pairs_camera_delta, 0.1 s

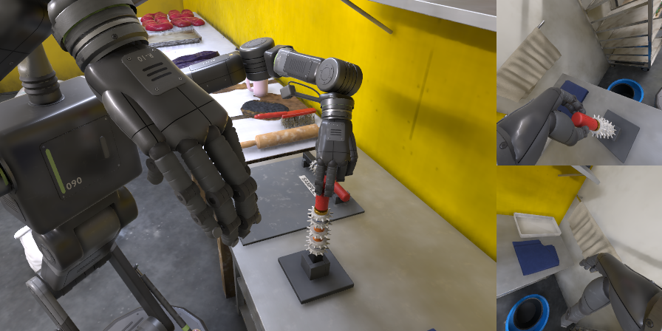R -48 26 338, 4 83 56, 82 30 -50, 96, tips 15 -12 123, 21 106 124, 4 106 125, -13 107 122, -28 104 102. L 158 41 742, 3 83 56, 16 -55 82, 20, tips 15 -27 124, 24 -63 125, 6 -63 126, -10 -43 56, -22 -41 51. Base. Camera 731, -4 -83 -55

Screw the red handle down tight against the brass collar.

R: position x=+0 y=+0 z=+0 rotation rx=+0.1 ry=+0.0 rz=+0.0 | L: position x=+0 y=+1 z=+0 rotation rx=+1.0 ry=+23.7 rz=+15.9 grip=-15 thumb thumb_x=-1 thumb_y=-15 thumb_z=-4 index index_x=-1 index_y=+6 index_z=-2 middle middle_x=+0 middle_y=+8 middle_z=-3 ring ring_x=+0 ring_y=+0 ring_z=+0 little little_x=+1 little_y=+1 little_z=+1 | base forward=+0 left=+0 turn_left=+0.0
